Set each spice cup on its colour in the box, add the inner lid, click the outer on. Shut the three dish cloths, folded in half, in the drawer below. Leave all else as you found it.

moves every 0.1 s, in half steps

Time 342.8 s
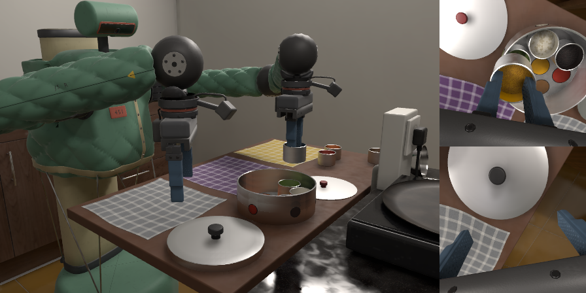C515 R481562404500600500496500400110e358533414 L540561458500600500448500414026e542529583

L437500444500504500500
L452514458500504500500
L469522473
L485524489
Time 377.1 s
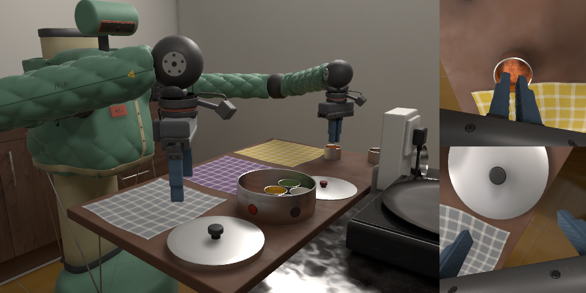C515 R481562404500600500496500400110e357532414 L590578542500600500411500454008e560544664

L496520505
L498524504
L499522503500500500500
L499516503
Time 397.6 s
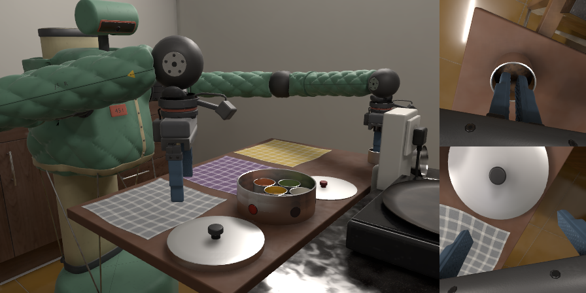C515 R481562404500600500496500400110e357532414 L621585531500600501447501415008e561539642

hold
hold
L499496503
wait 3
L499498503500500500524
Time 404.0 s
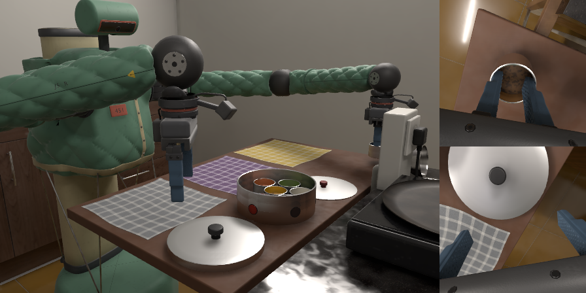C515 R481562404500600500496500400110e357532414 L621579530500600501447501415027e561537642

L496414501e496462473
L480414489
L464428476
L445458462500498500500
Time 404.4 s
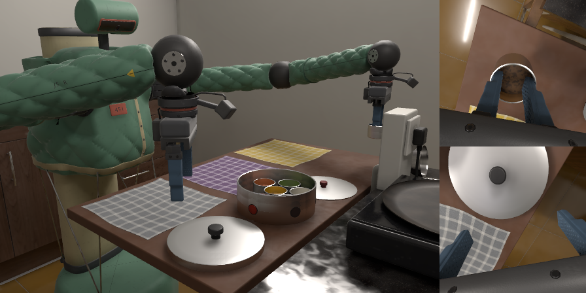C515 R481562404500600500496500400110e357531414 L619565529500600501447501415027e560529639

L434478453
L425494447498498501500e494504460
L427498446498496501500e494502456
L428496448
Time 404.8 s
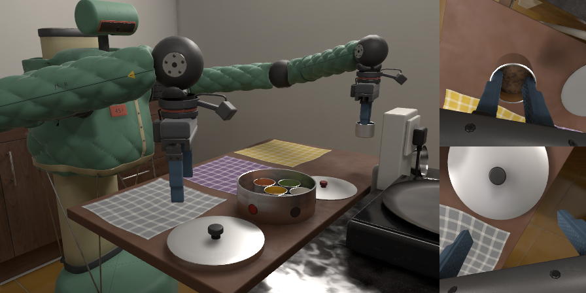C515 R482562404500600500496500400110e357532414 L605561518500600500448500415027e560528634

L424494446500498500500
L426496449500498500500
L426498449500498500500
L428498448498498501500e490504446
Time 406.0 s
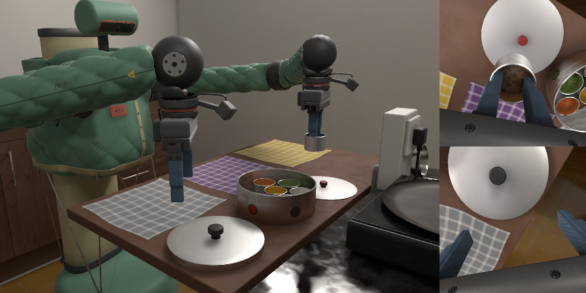C515 R481562404500600500496500400110e357532414 L558561482500600500454500411027e553527607

L426496449500498500500e475504435
L426498449500498500500e472504432
L429496449
L428494448500498500500
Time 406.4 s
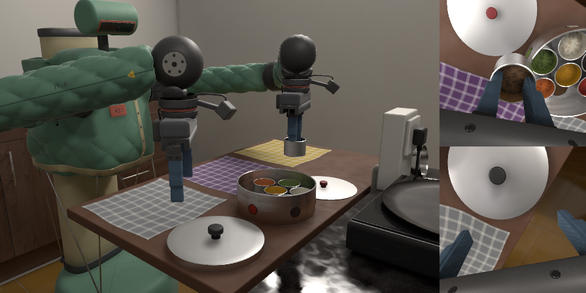C515 R481562404500600500496500400110e358532414 L542561471500600500455500411027e549527596

L428496448500496500500
L428496448
L425496447497498499500e461498429
L426498449497498499500
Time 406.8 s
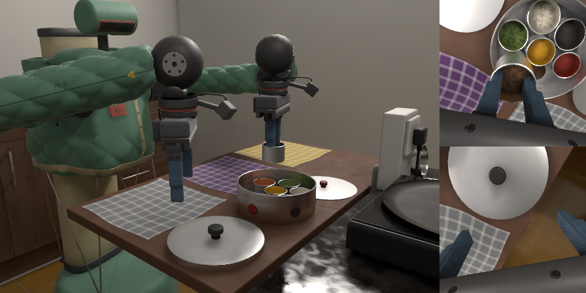C515 R481562404500600500496500400110e358532414 L529561461500600500457500410027e542526584

L431500453
L444512461500498500500
L463522474
L484524491
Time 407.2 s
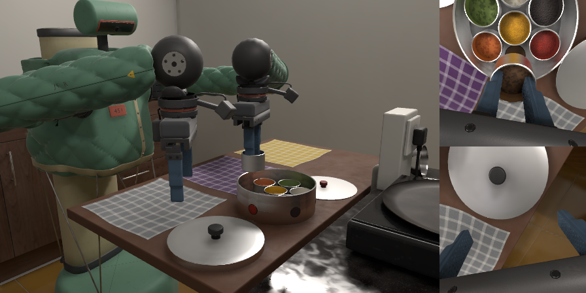C515 R481562404500600500496500400110e358532414 L516564451501600500458500409027e537527575

L494516499
L499508503
hold
hold
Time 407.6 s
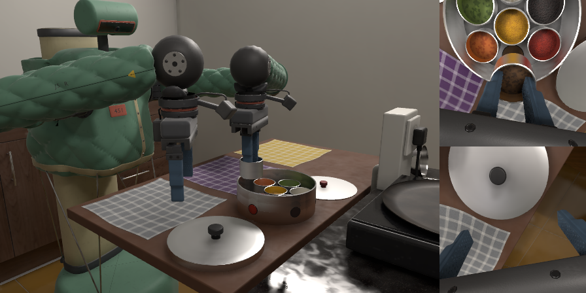C515 R481562404500600500496500400110e358532414 L515567450500600500458500409027e537529574

hold
hold
hold
L501494504
hold
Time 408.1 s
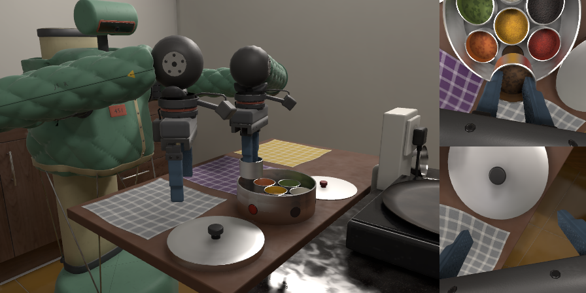C515 R481562404500600500496500400110e358532414 L515566450500600500458500409027e537529574

hold
hold
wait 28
L498510504498498501500
L497524502
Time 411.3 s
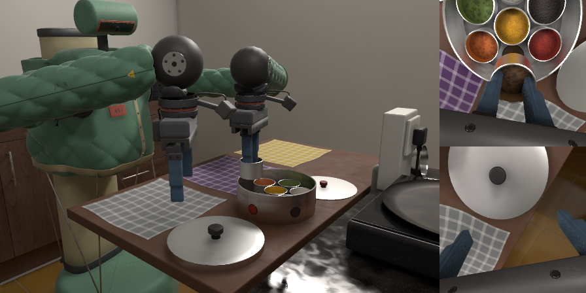C515 R481562404500600500496500400110e358532414 L515568450500600499459499409027e537529575

L498532501e494522487
L498526501
L499514503500500500500
hold
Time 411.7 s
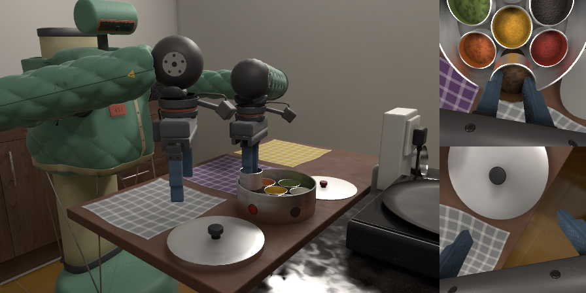C515 R481562404500600500496500400110e358531414 L515573450500600499459499409027e537532575

L499496503
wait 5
L499498503
L499500503
L499504503
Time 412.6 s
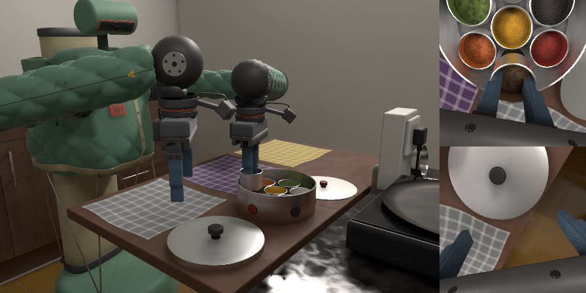C515 R481562404500600500496500400110e358531414 L515574450500600500459499409027e537532575

L498506501
L498508501
L499508503
L499508503
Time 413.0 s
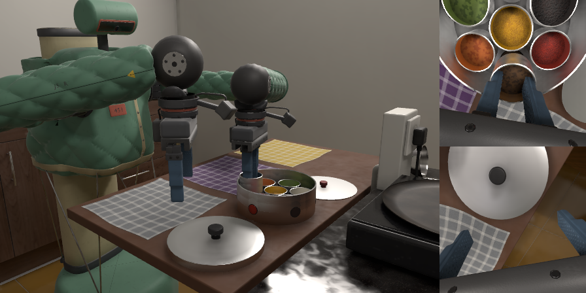C515 R481562404500600500496500400110e358531414 L515576450500600500459500409027e537534575

L499508503
L499508503
L499506503
L499506503
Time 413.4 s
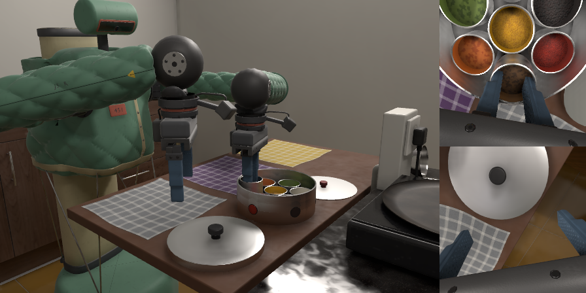C515 R481562404500600500496500400110e358531414 L515579450500600500459500409027e537535575

L499508503
L499510503
L498508501
L497508502
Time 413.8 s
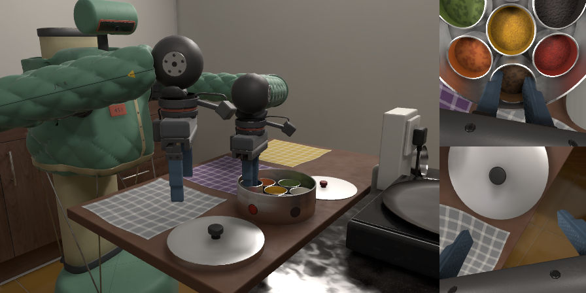C515 R481562404500600500496500400110e358531414 L515581450500600500459500409027e537537575

L498508504
L499508503
L501508502
L499508503
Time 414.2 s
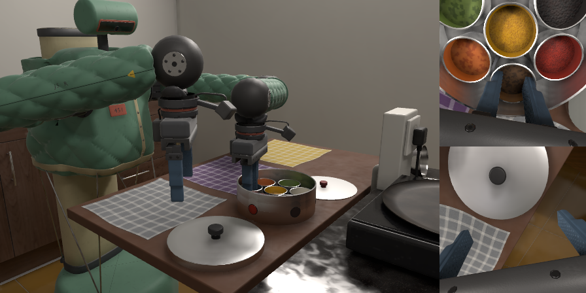C515 R481562404500600500496500400110e358531414 L515583450500600500459500409027e537538575

L499506503502500499500
L499504503
hold
L499496503
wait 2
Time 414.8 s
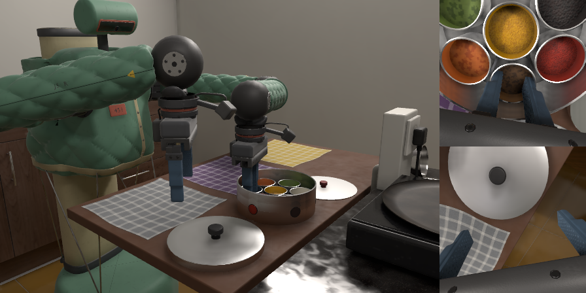C515 R481562404500600500496500400110e358532414 L515585450500600501459501409027e537539574

hold
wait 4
L499496503500500500490
L499496503498500501490
L498496501498500501491
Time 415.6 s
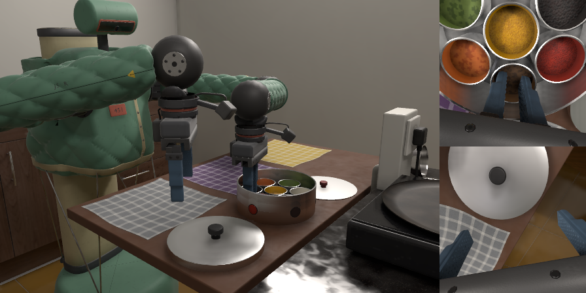C515 R481562404500600500496500400110e358531414 L515585450500600501459501409017e537539575

L499498503500500500492
hold
hold
hold
hold
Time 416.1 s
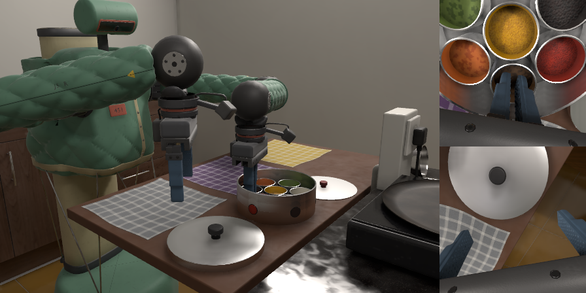C515 R481562404500600500496500400110e358531414 L515585450500600500459500409008e537539575

L498474501
L498452501
L499440503
L499446506
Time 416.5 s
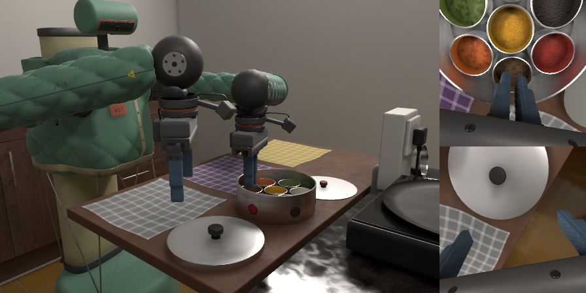C515 R481562404500600500496500400110e358531414 L515577450500600500459500409008e537536574

L498464504
hold
hold
hold
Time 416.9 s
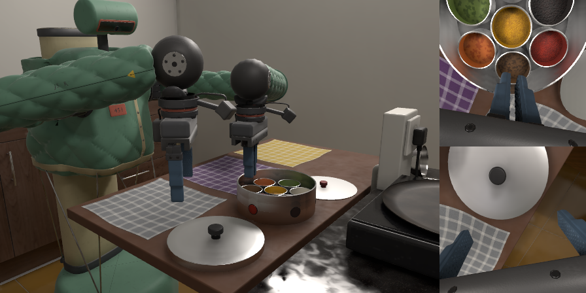C515 R481562404500600500496500400110e358532414 L515573450500600500459500409008e537534574

L505492507500500500532
L511486509
L523478516
L535476522500502500500e506492508
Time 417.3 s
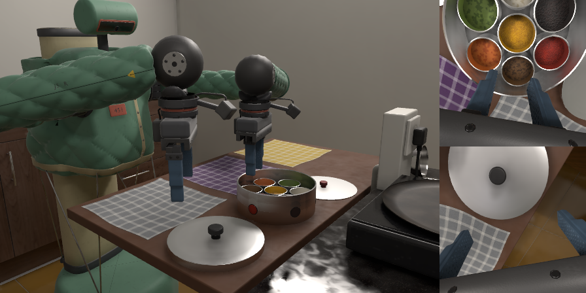C515 R481562404500600500496500400110e358531414 L518571452500600500459500409040e538533575

L551480533500504500500e512494518
L566486540500506500500e518500529
L574496544500506500500e520508532
L574496541500506500500
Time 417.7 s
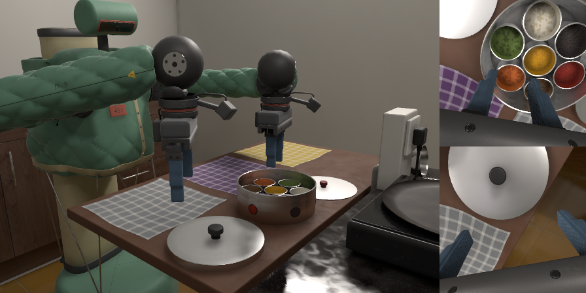C515 R482562404500600500496500400110e358532414 L532569459500600501455500411040e543531583

L575496543500506500500
L574500544500508500500
L577500544499508498500
L573500542499506498500e514504527
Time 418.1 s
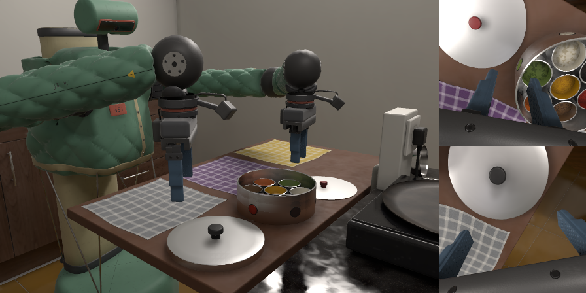C515 R481562404500600500496500400110e357531414 L548569468500600500450500413040e548532592

L575500543500506500500
L574502541500506500500
L565520538500506500500
L553536531
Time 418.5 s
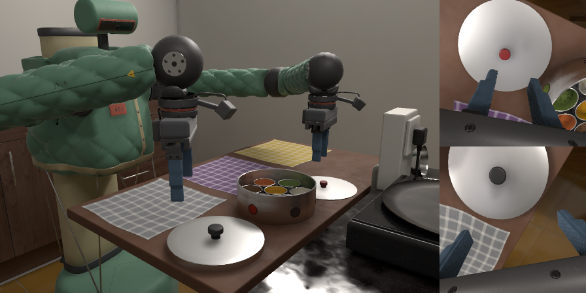C515 R481562404500600500496500400110e357531414 L563573476500600500447500415040e551533600

L531548520500502500500
L510546508e498528494
L499534503
L499518503
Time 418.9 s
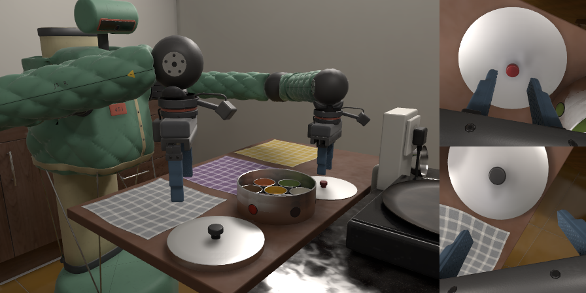C515 R481562404500600500496500400110e357531414 L565581477500600500446500416040e552537603

L498508504
hold
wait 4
L498496501
hold
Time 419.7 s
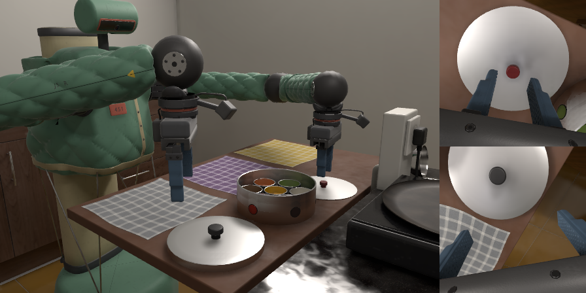C515 R481562404500600500496500400110e357531414 L565582477500600500446500416040e552538603

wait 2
L499498503
L499500503
L499502503
L499504503
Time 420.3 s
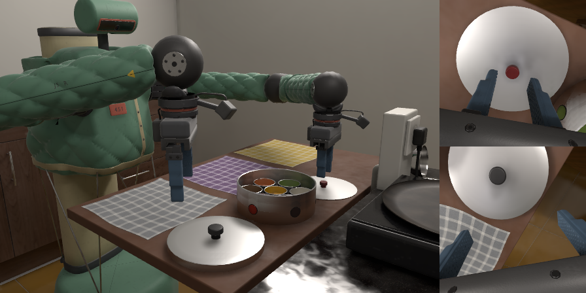C515 R481562404500600500496500400110e357531414 L565583477500600500446500416040e552539603

L498508504
L498510504
L498510504
L498508501
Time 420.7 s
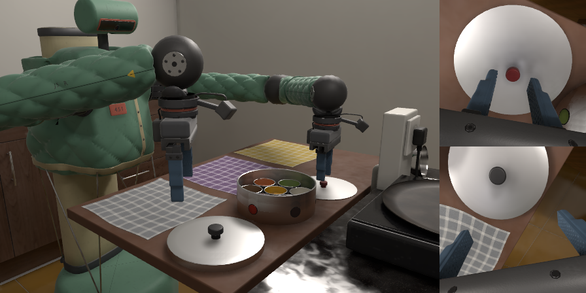C515 R481562404500600500496500400110e357531414 L565585477500600500446500416040e552540603

L498508501
L499508503
L499508503497502499500
L499508503
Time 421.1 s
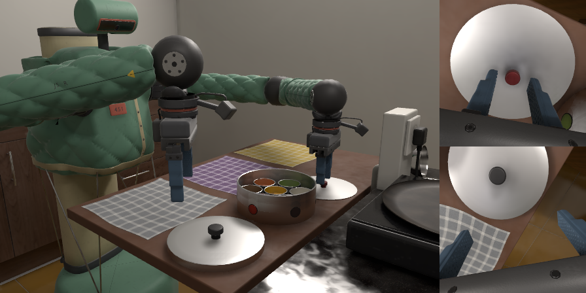C515 R481562404500600500496500400110e357531414 L565587477500600500446500416040e552541604

L499508503500500500500
L499508503
L499508503
L499508503
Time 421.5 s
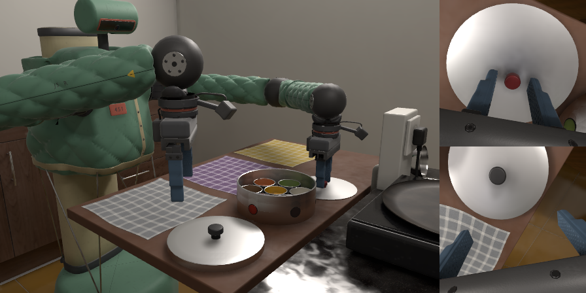C515 R481562404500600500496500400110e357531414 L565590477500600500446500416040e552543604

L499504503
hold
L498498504
hold
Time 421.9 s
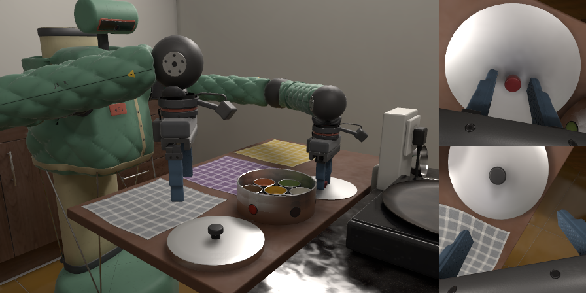C515 R481562404500600500496500400110e357531414 L565591477500600500446500416040e552543604

hold
L498496501500500500493
hold
hold
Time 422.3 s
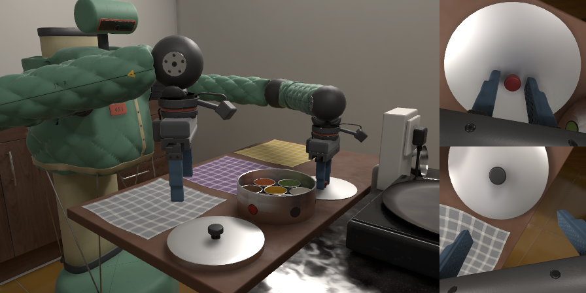C515 R481562404500600500496500400110e357531414 L565591477500600500446500416032e552543603

L499498503500500500493
hold
L499496503500500500493
L499496503
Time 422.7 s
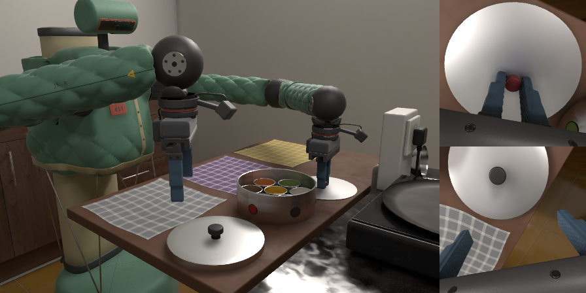C515 R481562404500600500496500400110e357531414 L565591477500600500446500416019e552543603

L499496503499500498493
hold
L499496503498500501493
hold
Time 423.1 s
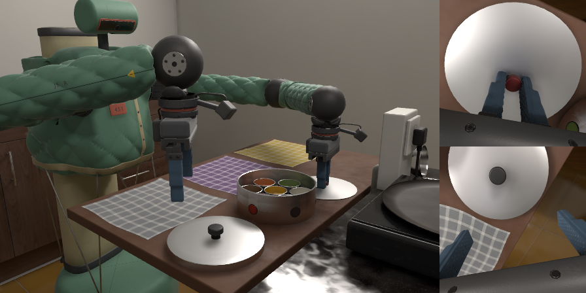C515 R481562404500600500496500400110e357531414 L565591477501600500446500416018e552544604

L499496503500500500500
hold
hold
L499490503
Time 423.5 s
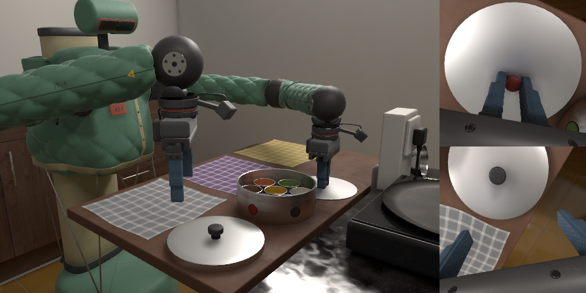C515 R481562404500600500496500400110e357531414 L565591477500600500446500416018e552544604

L499484503
L499472503e494490485
L499460503e494484485
L499444503e494474485
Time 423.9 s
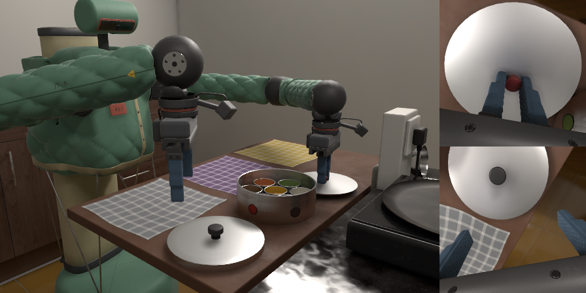C515 R481562404500600500496500400110e357531414 L565587477500600500446500416018e552540604

L498436501
L498428501
L498430501
L491436497
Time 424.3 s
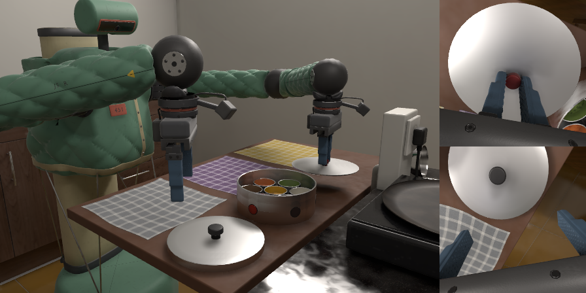C515 R481562404500600500496500400110e357531414 L565573477500600500446500416018e552534603

L479444488
L465464473
L455484463e477494448
L450496459e475498449
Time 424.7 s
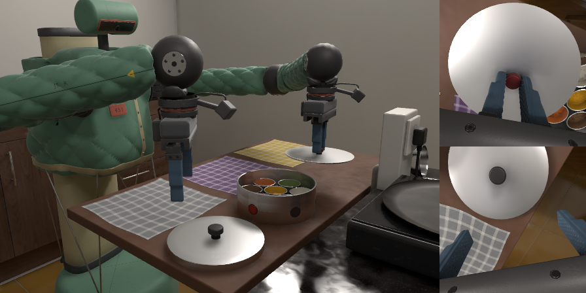C515 R481562404500600500496500400110e357532414 L559566472500600500446500416018e550530597

L448496460
L447494461
L446494460
L448496460
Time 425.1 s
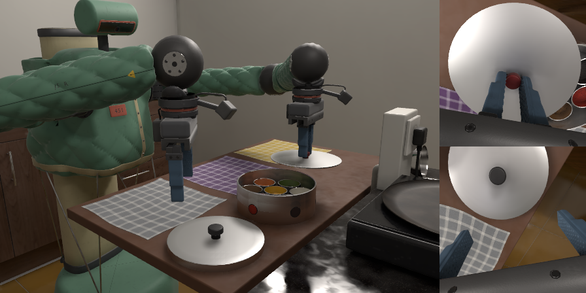C515 R481562404500600500496500400110e358532414 L548566463500600500446500416018e545529589

L448498460
L451496461e468502447
L448496460e466500443
L448498460e464502444
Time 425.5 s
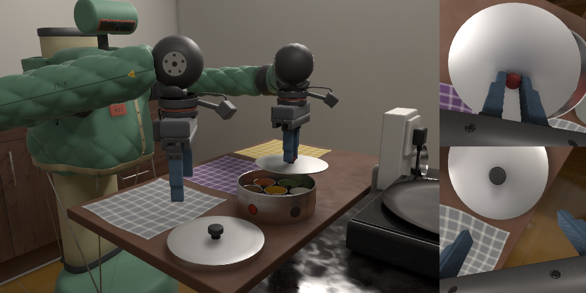C515 R482562404500600500496500400110e358531414 L537566454500600500446500416018e540528580

L451504463
L465512473
L479522488
L492522498
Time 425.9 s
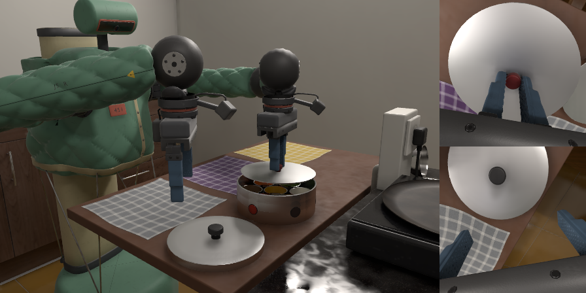C515 R481562404500600500496500400110e358531414 L530569447500600500446500416018e536530574

L498512501
hold
hold
L498496504
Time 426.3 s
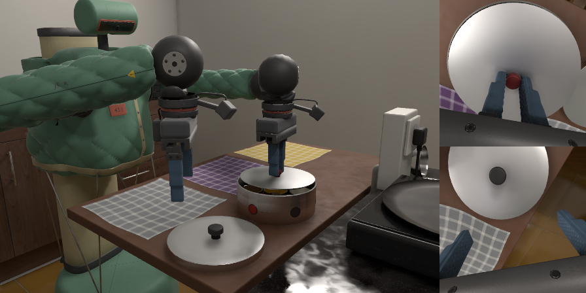C515 R481562404500600500496500400110e358531414 L530571447500600500446500416018e536531574

hold
hold
L499498503
L499500503
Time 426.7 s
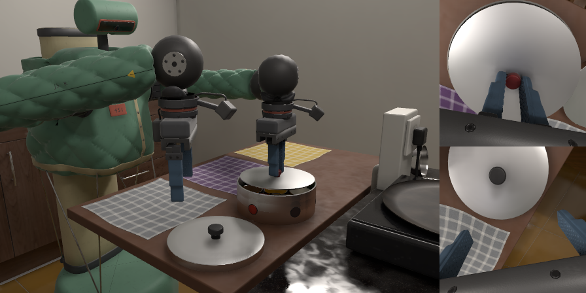C515 R481562404500600500496500400110e358531414 L530572447500600500446500416018e536532574

L499502503
L498502504
L498504504
L498506504
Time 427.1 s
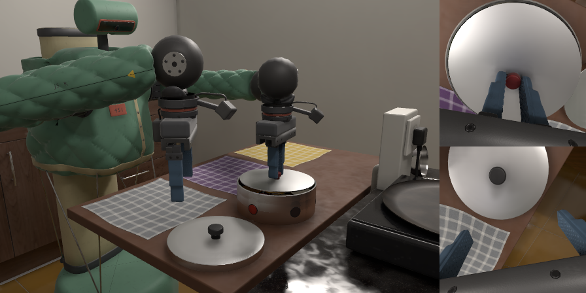C515 R481562404500600500496500400110e358531414 L530573448500600500446500416018e537532574

L499508503
L499508503
L499508503
L499508503
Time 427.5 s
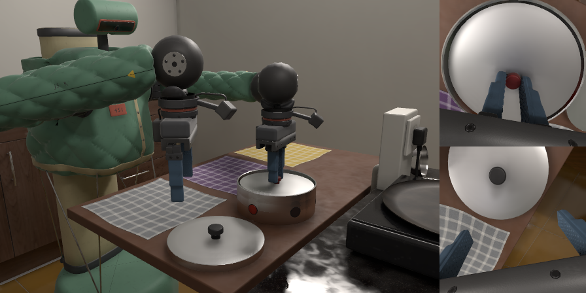C515 R481562404500600500496500400110e358531414 L529575448500600500446500416018e537534574

L499508503
L499508503
L499506503
L499508503
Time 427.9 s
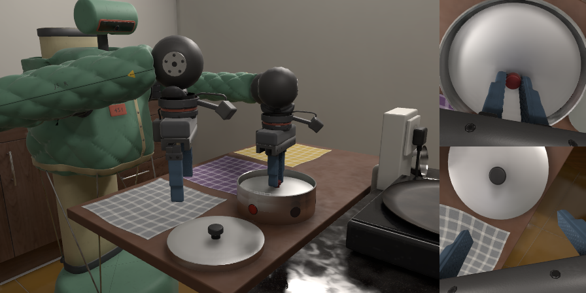C515 R481562404500600500496500400110e358531414 L530578448500600500446500416018e537535574

L499508503
L499508503
Re512508499 L499508503e491508487
L499496503e491508487
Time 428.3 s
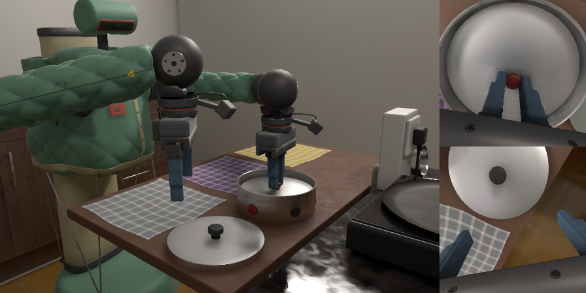C515 R481562404500600500496500400110e358532414 L530579448500600500446500416018e537536574

hold
hold
hold
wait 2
L498496504500500500521
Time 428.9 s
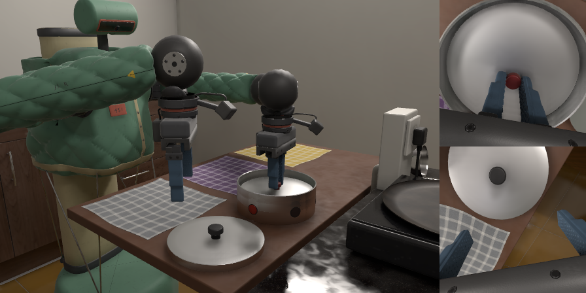C515 R481562404500600500496500400110e358532414 L530579448500600500446500416018e537536574

hold
hold
hold
hold
hold
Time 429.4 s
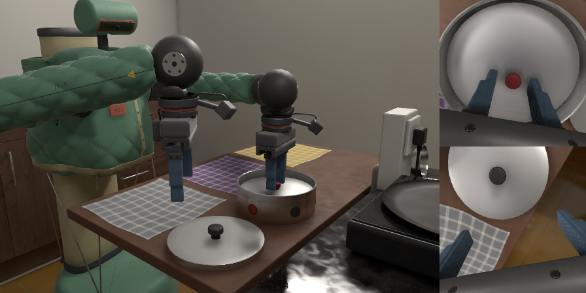C515 R481562404500600500496500400110e358532414 L530579448500600500446500416039e537536574

R499496503500500500460 L498490501
R501498504500502500460 L498480501
R502498503500504500460 L499462503
R505498504500506500460 L502446506
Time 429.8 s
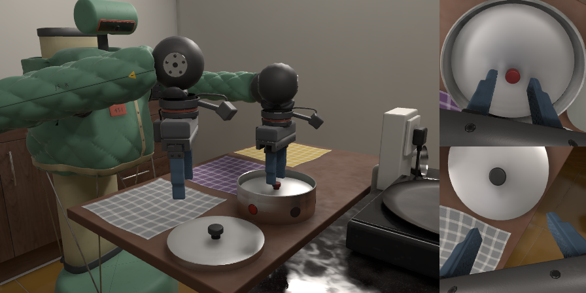C515 R482562404500600501494501400074e358532414 L530574448500600500446500416039e537535574

R508500504500508500470 L504430519500508500500
R508502504500510500500 L508428536500516500500
R508502504500510500500 L510446554500524500500e519482531
R509500506498510501500 L512470564500530500500e525494541
